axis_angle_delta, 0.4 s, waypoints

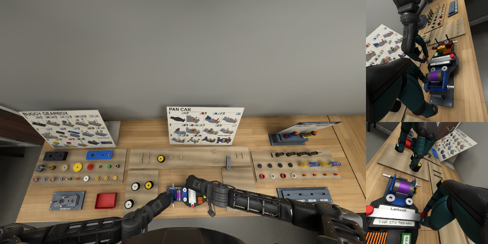R 157 -50 78, 0 0 -100, 39 92 0, 3, tips 15 33 124, 16 59 126, 7 44 68, -10 42 59. L 80 93 111, 0 0 -100, -58 82 0, 37, tips 15 -11 124, 15 -83 125, 6 -44 74, -10 -40 66. Base. Head 0 69. Camera 216 0 888, 36 0 -93, 0 -100 0

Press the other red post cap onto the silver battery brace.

right position: 0.0 0.0 -0.6; rotation: 0.44 0.90 0.00 3.3; gripper: 0.0; thumb: 0.1 0.5 -0.1; index: 0.0 -0.5 -0.2; middle: 0.0 0.0 0.1; ring: 0.0 0.0 0.0
left position: 0.0 0.0 0.0; thumb: 0.0 0.0 0.0; index: 0.0 0.0 0.0; middle: 0.0 0.0 0.0; ring: 0.0 0.0 0.0
head: -0.1 0.0
